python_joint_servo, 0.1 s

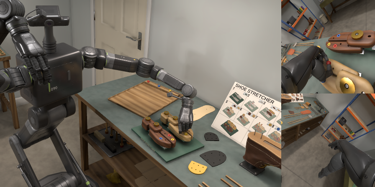R joints 128 48 -64 82 -94 115 -147, 422 -305 578, 0 0 -100, 100 0 0, 96, tips 15 -12 123, 21 106 124, 4 106 125, -13 107 122, -28 104 102. L joints 73 53 -77 52 117 -66 -71, 562 405 73, 0 0 -100, -52 85 0, 6, tips 18 -31 107, 18 -59 107, 6 -45 63, -10 -43 56, -22 -42 51. Torso joints 302. Base. Camera 1285 -775 1022, -58 67 -47, 73 68 6
right.servo_j([2.239, 0.835, -1.113, 1.431, -1.646, 2.015, -2.565])
right.gripper.move(0.096)
right.move_thumb(0.015, -0.012, 0.123)
right.move_index(0.021, 0.106, 0.124)
right.move_middle(0.004, 0.106, 0.125)
right.move_ring(-0.013, 0.107, 0.122)
right.move_little(-0.028, 0.104, 0.102)
left.servo_j([1.272, 0.926, -1.335, 0.911, 2.047, -1.146, -1.232])
left.gripper.move(0.006)
left.move_thumb(0.018, -0.031, 0.107)
left.move_index(0.018, -0.059, 0.107)
left.move_middle(0.006, -0.045, 0.063)
left.move_ring(-0.010, -0.043, 0.056)
left.move_little(-0.022, -0.042, 0.051)
torso.move(0.302)
base.move(0.000, 0.000, 0.000)

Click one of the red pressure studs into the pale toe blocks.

left.servo_j([1.278, 0.925, -1.334, 0.911, 2.043, -1.153, -1.226])
left.gripper.move(0.000)
left.move_thumb(0.019, -0.043, 0.100)
left.move_index(0.020, -0.048, 0.101)
